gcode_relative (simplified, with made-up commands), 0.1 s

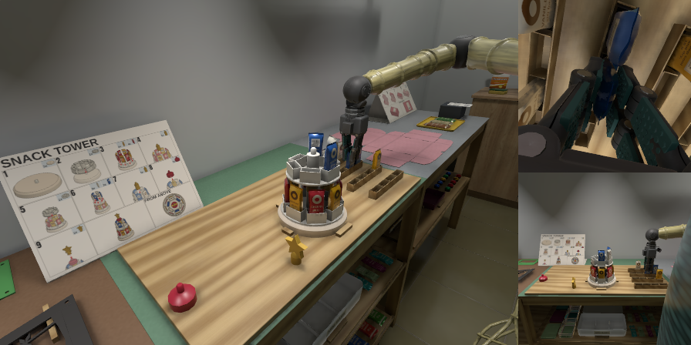R 566 -490 863, 0 0 -100, -79 61 0, 15. Base. Camera 734 480 1246, 16 -89 -42, -99 -15 -5

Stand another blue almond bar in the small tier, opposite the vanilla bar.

G91 G1 X0.4 Y0.2 Z1.1 A0.0 B0.0 C0.0 S8.3
